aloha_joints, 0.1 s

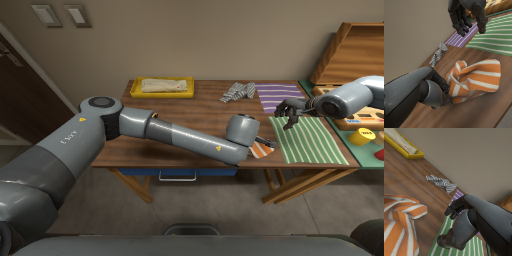R joints 106 107 -125 111 -99 32 -151, 512 -362 972, 1 -1 -100, 100 1 1, 50, tips 17 14 124, 27 79 125, 6 80 124, -16 80 121. L joints 74 18 -87 107 33 -82 96, 455 -174 921, 0 0 -100, -97 25 -1, 0, tips 15 -41 124, 24 -52 125, 6 -50 126, -13 -48 121. Torso joints 669. Base. Head 0 52. Camera 125 0 1417, 62 0 -79, 0 -100 0
[1.292, 0.321, -1.521, 1.869, 0.581, -1.433, 1.674, 0.00, 0.015, -0.041, 0.124, 0.024, -0.052, 0.125, 0.006, -0.050, 0.126, -0.013, -0.048, 0.121, 1.855, 1.863, -2.182, 1.942, -1.726, 0.557, -2.636, 0.52, 0.017, 0.014, 0.124, 0.027, 0.079, 0.125, 0.006, 0.080, 0.124, -0.016, 0.080, 0.121, 0.669, 0.000, 0.000, 0.000, 0.002, 0.907]

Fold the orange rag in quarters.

[1.291, 0.341, -1.522, 1.886, 0.579, -1.409, 1.646, 0.01, 0.020, -0.072, 0.110, 0.023, -0.035, 0.116, 0.006, -0.038, 0.119, -0.013, -0.048, 0.120, 1.856, 1.841, -2.176, 1.935, -1.755, 0.569, -2.573, 0.45, 0.017, 0.019, 0.124, 0.027, 0.074, 0.125, 0.006, 0.075, 0.124, -0.016, 0.075, 0.121, 0.669, 0.000, 0.000, 0.000, 0.004, 0.906]
